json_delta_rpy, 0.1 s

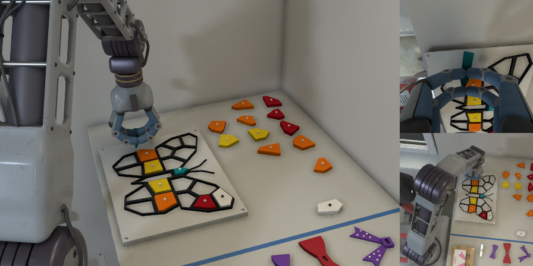R 541 478 847, 0 0 -100, 100 -5 0, 0, tips 18 -8 130, 18 8 130, -18 6 130, -18 -6 130. Base. Camera 411 -519 1468, 23 82 -52, 95 -30 -5

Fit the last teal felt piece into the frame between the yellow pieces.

{"arm": {"position": {"x": -1.2, "y": -11.7, "z": 0.0}, "rotation": {"roll": 0.0, "pitch": 0.0, "yaw": -8.2}}}
